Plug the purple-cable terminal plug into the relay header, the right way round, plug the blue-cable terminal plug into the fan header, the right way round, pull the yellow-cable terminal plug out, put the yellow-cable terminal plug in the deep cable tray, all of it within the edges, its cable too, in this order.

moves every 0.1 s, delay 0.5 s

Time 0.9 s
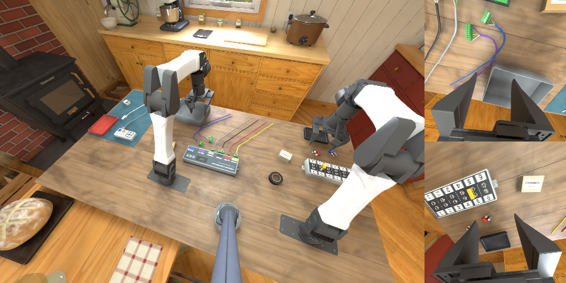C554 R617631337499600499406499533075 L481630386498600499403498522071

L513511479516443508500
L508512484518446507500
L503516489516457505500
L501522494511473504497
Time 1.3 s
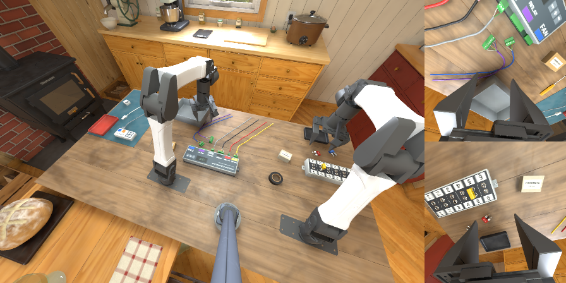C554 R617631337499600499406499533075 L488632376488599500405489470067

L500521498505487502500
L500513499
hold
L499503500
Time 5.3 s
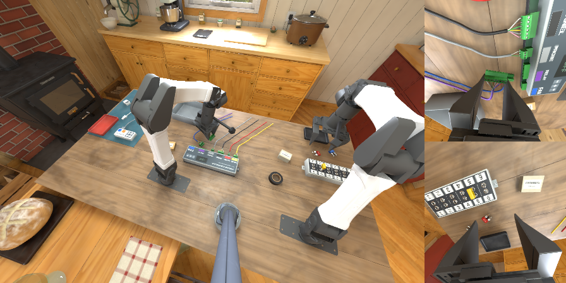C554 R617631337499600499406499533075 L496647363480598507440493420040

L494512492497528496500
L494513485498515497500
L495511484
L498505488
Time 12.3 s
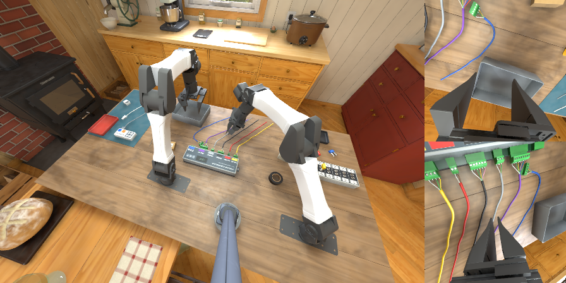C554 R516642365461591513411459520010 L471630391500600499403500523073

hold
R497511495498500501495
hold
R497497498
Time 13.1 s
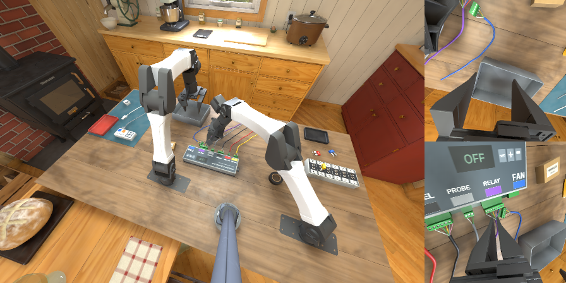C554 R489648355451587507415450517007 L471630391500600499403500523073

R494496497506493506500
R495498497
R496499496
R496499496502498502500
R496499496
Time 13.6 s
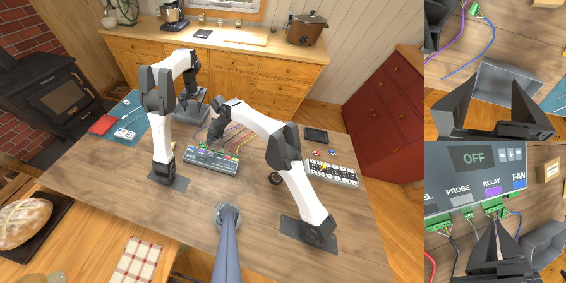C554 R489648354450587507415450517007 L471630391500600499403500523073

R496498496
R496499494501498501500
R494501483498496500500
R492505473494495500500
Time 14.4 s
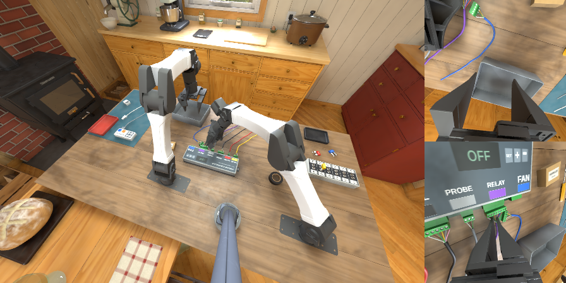C554 R488651354447584508416446511007 L471630391500600499403500523073

R495504477493496499500
R495504468489495499500
R490504425474488498500
R485503375455481496500
R483495330437476494500
R483485288419472491500
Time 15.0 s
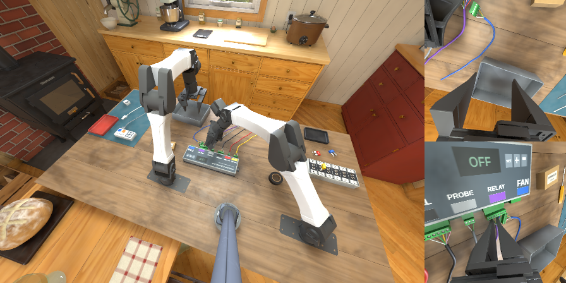C554 R487651352446584507417446510007 L471630391500600499403500523073

R485471254402470487500
R488459229388469484500
R489456228387469484500
R500501500500500500500 L500500500500500500500
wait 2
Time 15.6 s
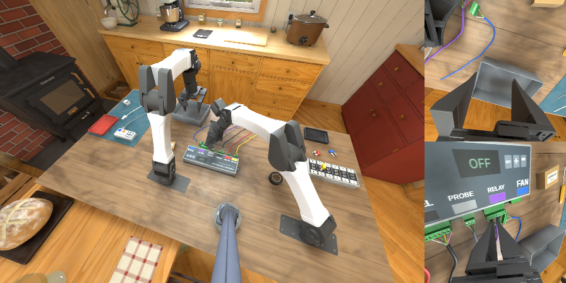C554 R486651349446584503417446512007 L471630391500600499403500523073

hold
hold
R503501484491498501500 L500500500
R501501491496499500500
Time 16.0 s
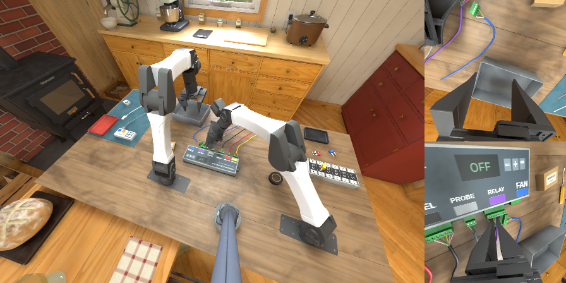C554 R486650348446584502417446512007 L471630391500600500403500523073

R498501497500499499500
R498501499501500499500
hold
hold
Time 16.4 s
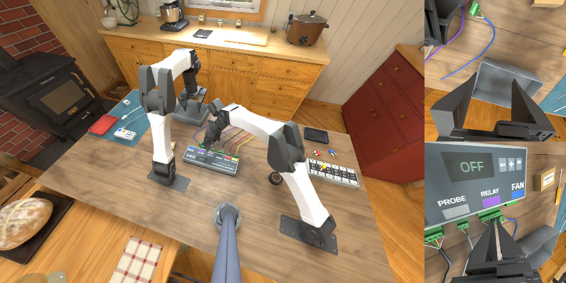C554 R485650352446584509417445509007 L471630391500600500403500523073

hold
R498500499
R501499501
R503498503499500500500
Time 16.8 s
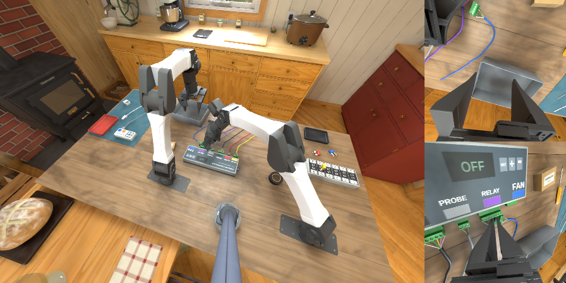C554 R485650353447584510417446509007 L471630391500600500403500523073

R505498502498499500500
R506498502497498500500
R504499500498498501500
R500500497499498501500
R499503496500499500500
R500505497
R501506497
R500503496500499500500
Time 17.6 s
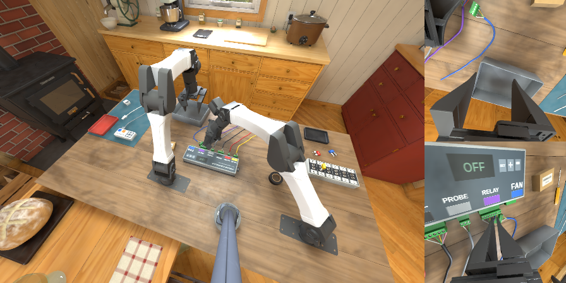C554 R486649353446584508416446509007 L471630391500600500403500523073

R497503485496497500500
R497505474493496499500
R497504472492496499500
R497505473
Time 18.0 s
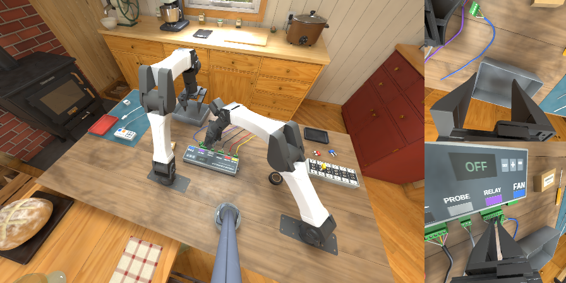C554 R486650352446584507417446509007 L471630391500600500403500523073

R497505473492495498500
hold
hold
R491507422473488497500
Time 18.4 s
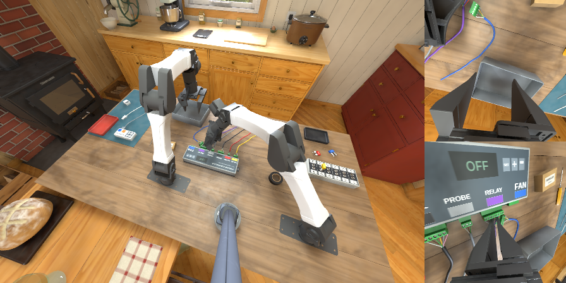C554 R486650352446584507417445509007 L471630391500600500403500523073

R487507372454481495500
R487501327435476492500
R490492286417472489500
R493478251399470484500
R496465225385470480500
R497461225383471479500
R498465235388472479500
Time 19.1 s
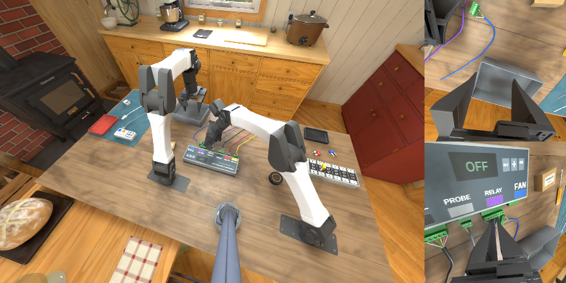C554 R485650350445583506417445509007 L471630391500600500403500523073

R500500501500500500500
L500500500
hold
L500500500
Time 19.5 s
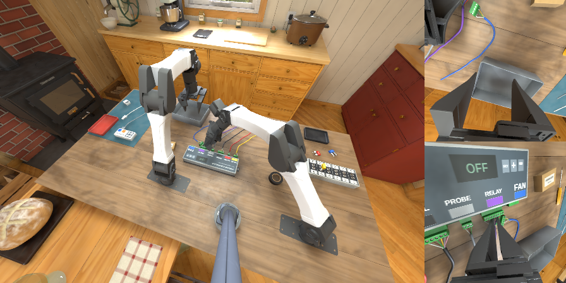C554 R483650347444583501417445509007 L471630391500600500403500523073

hold
R502502477
R501503478488496502500
R499504486494498500500
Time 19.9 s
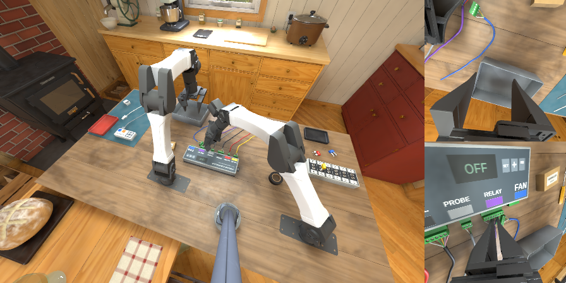C554 R484650350448585509415447509007 L471630391500600500403500523073

R498503494499500498500
R498503496500500498500
R498503496500500498500 L500500500
hold
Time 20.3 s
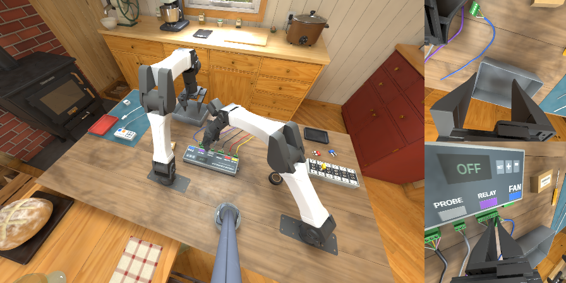C554 R483649352445583511417444507007 L471630391500600500403500523073

hold
hold
hold
hold
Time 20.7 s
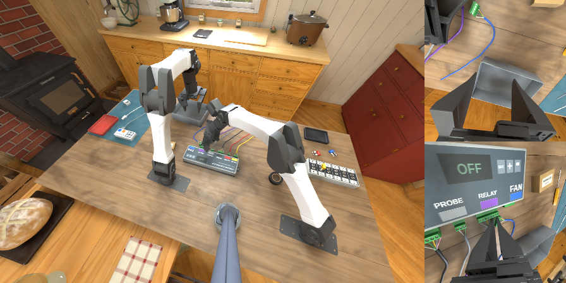C554 R483650352447584512416446507007 L471630391500600500403500523073

hold
R498485497
R501471500500500500500 L501500498500499500497
R519462507501502498500 L508501489501491500500
R539465514501505497500 L514502476501480500491
R559471519501507495500 L519506462501467500500
R569474523503509495500 L520509453502456500489
R574478520503509495500 L519515447502448500500
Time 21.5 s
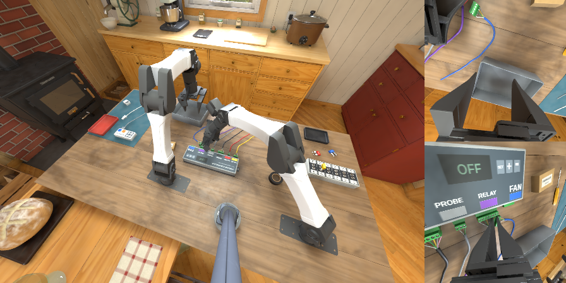C554 R484648352447584512416446507007 L471630391500600500403500523072

R574482514502508495500 L516520445502445500492
R571485508501508495500 L512526448501447500500
R568488503501507494500 L508531454501452500500
R557490499500506495500 L503534468500466501500
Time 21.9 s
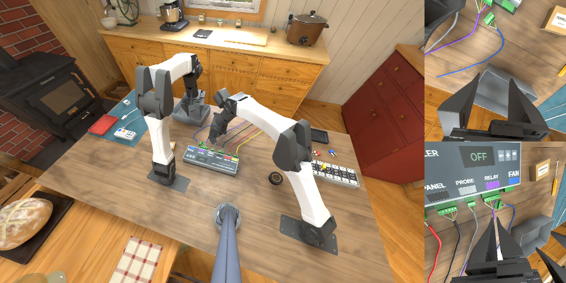C554 R496639357451586515414450511007 L476632382500600500400500497051

R544492497500505496500 L500533482499482502500
R528494498 L499524493499493502500
hold
R508496498
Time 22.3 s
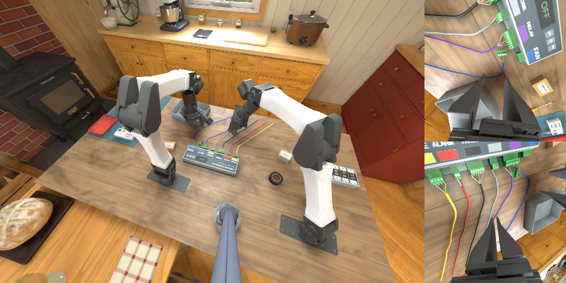C554 R520634363458588522413454519007 L482639364500600501421501438042

L499504498499500501500
L499506498
L499515500496499498500
R503497497501500499500 L499523501495498495500
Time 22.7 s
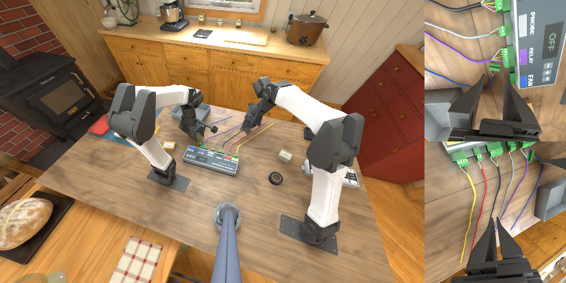C554 R533632363462589524413457524007 L482648358499600500437499422042

L499525502495499495500
L499522501
L499518500
R502496500 L499515499499500499500
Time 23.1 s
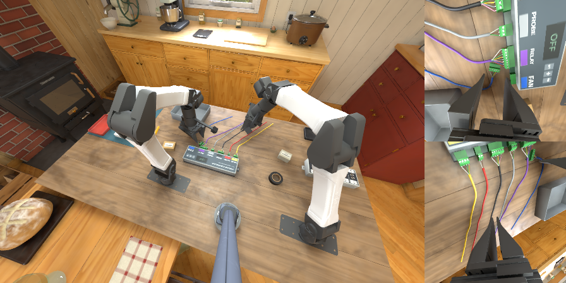C554 R534632363462590523413457524007 L482649358499600500438499422042

L499511498
hold
hold
hold
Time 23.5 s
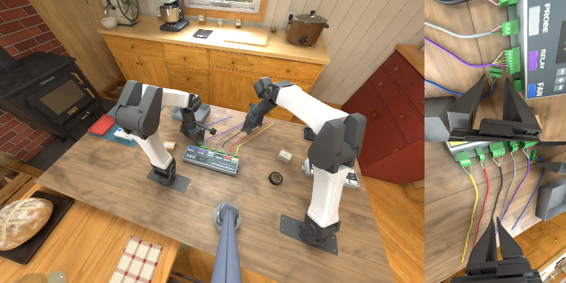C554 R534632363463590523413457524007 L482656359503600496438499421042

L500503499499500499460
L500503499499500499460
L500503498499500500465
hold
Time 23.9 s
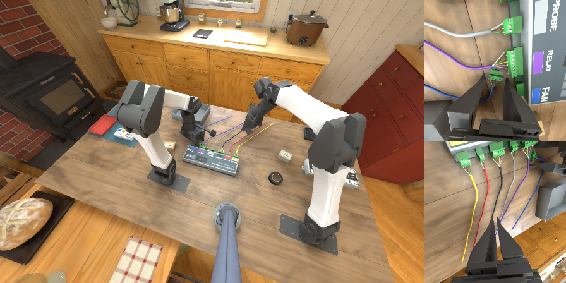C554 R534632363463590523413457524007 L482658359504600496439499421042

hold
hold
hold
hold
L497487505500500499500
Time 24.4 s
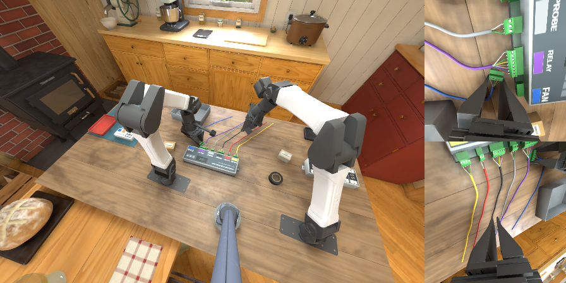C554 R534632363463590523413457524007 L482658359504600496438499421025

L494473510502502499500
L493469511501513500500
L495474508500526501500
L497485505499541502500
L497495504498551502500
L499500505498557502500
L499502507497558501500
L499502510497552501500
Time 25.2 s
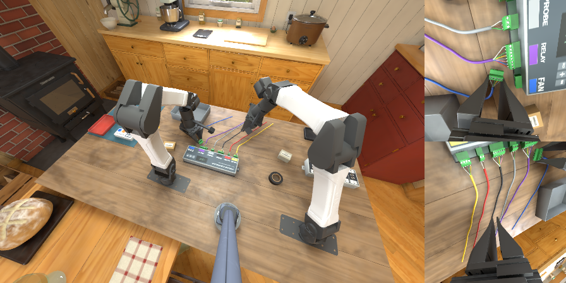C554 R534632363463590523413457524007 L480653361504600495435498424025

L498504509497544501500
L497508501499531501500
L496512492500519500500
L496512488
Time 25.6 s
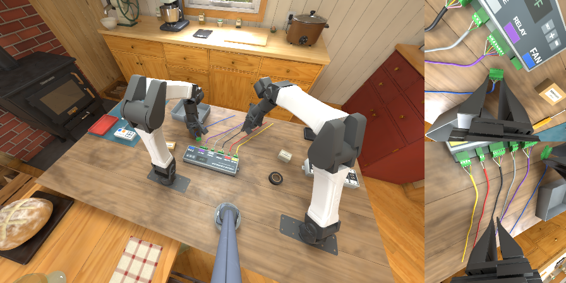C554 R534632363463590523413457524007 L479650362500600493408497460025

L495508487500503500500
L497502489
L498500491
L498500493
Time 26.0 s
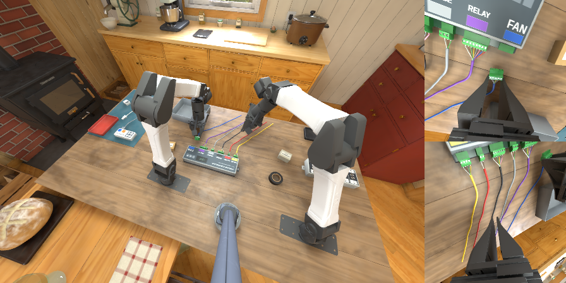C554 R534632362463590523413457524007 L479651364494600492402496521025

hold
hold
hold
L499499498505501499500
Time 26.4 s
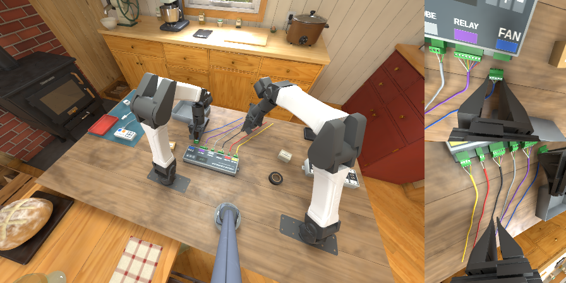C554 R534632362463590523413457524007 L478654361494600493404496528025

L499498499510502498500
L499497499512503497500
L499497499513504497500
L499498498513504497500
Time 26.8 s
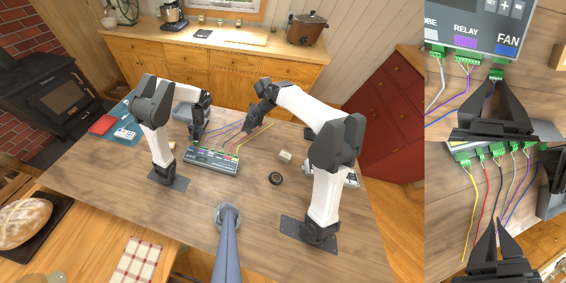C554 R534632363463590523413457524007 L477654360494600493404496528025

L499498498513504497500
L499498499513503497500
L498498500512503497500
L498499500509502498500
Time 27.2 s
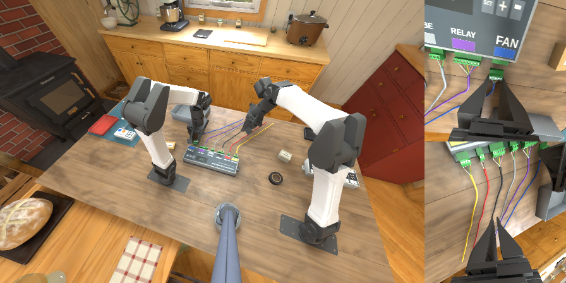C554 R534632363463590523413457524007 L477654360496600501404496529025

L499499500
hold
hold
L499501499501501499500
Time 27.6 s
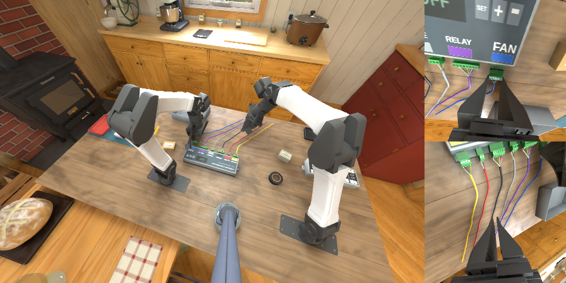C554 R534632363463590523413457524007 L477653359500598518406494532025

L498501496500501498500
L498501493
L498501492499501500500
L498501493
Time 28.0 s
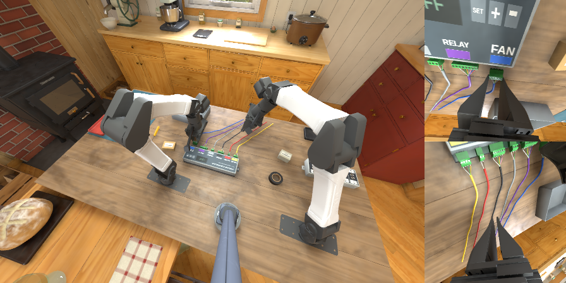C554 R534632363463590523413457524007 L477652359502597523406494533025

L497501492499500501500
L494501485496500502500
L490502479492500503500
L489503478492500504500
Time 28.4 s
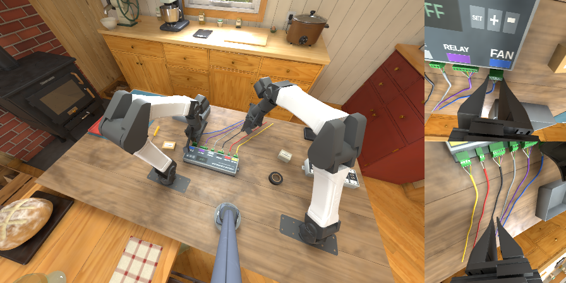C554 R534632363463590523413457524007 L476653358503597522406495533025

hold
hold
L483503466485501507500
L474503446477501511500
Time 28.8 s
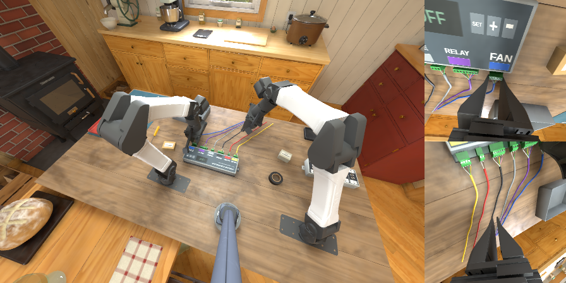C554 R534632363463590523413457524007 L476653357503597522406495534025

L455498409460501519500
L437491375445500526500
L434488369442500528500
L436489375444500527500
L450495402457500521500
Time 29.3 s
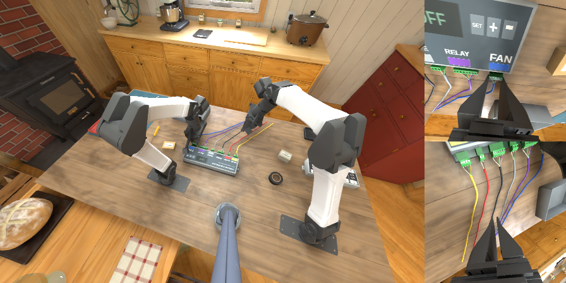C554 R534632362463590523413457524007 L476653356502598521406495534025

L465501432471500514500
L480503462484500508500
L494501488496500502500
L496501493498500501500
L497501492
L496501490
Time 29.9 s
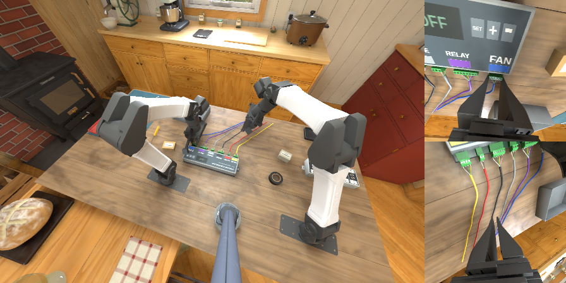C554 R534632362463590523413457524007 L475653355502598520406495534025

hold
L496501491497501501513
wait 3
R499497500 L498498494
R486500502500498502500 L502484500500500499500
R471503506500497504500 L505468509502500498506
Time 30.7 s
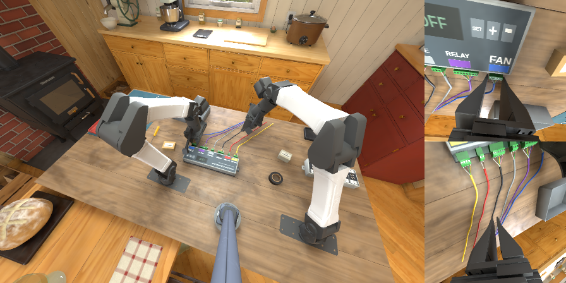C554 R534632362463590523413457524007 L476653356503598522406495534037

R453506510500495506500 L504456521501498498500
R441509511500494508500 L500453529497495500511
R433510508499493509500 L491460540493492501500
R431510504499493509500 L485469549490490501510
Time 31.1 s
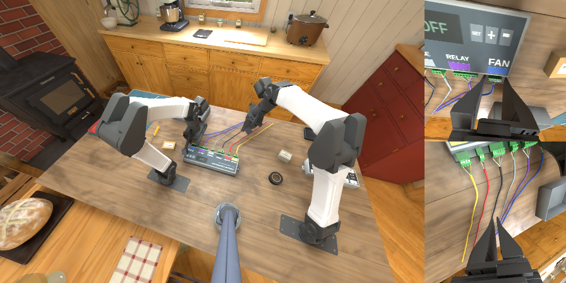C554 R534632362463590523413458524007 L475653355502598520406495534038

R429510499499492509500 L479476555489489501500
R430511493498492509500 L474481556489488500508
R431513487497492509500 L469487553489488499500
R434516483496492508503 L466492548490489498504
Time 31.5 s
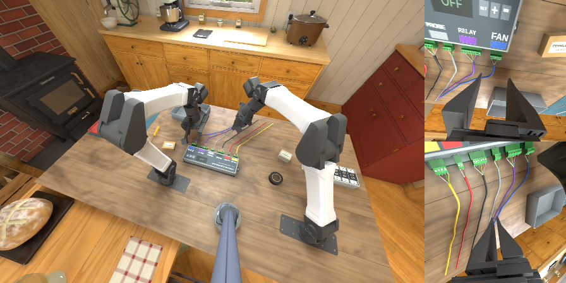C554 R522633365457587522414452520007 L476641360502598521405495531053

R440518479496492507503 L469497537491491498500
R449521479496493506500 L475500527493493498500
R467526481496494503497 L484501516
R484525486496496501500
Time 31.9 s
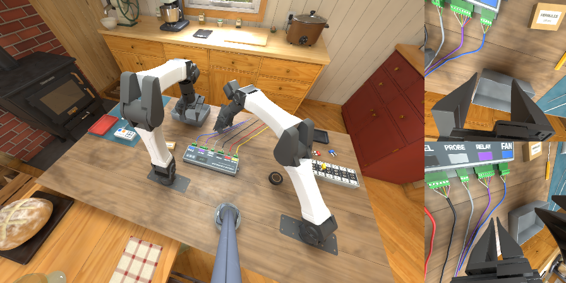C554 R496636366445581518419442511007 L468631380499600509402498518071

R492518492498497500500 L497501503
hold
L500501501
hold
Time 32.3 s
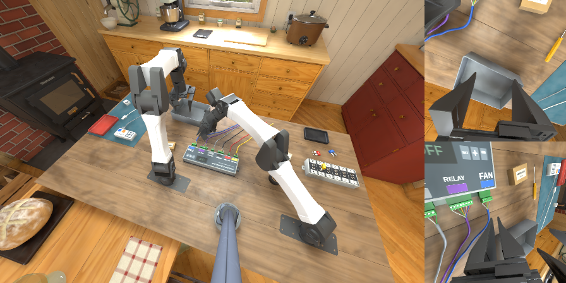C554 R477641360437577511424436506004 L459629392501600500400501507075

hold
R501506499499500500500
R503507500499501501500
R501507497
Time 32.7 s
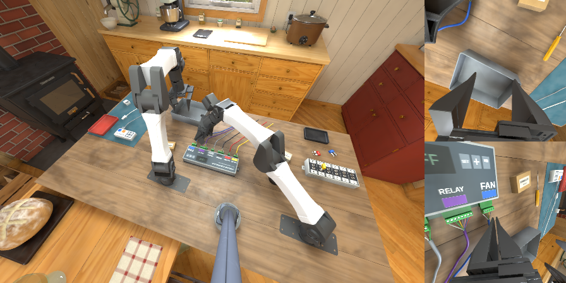C554 R474645358436577508423436505004 L457630393501600499400501506075

R500502496
R499496499
R499496499
R498497499501500501500
R498499497
R496501486497498500500
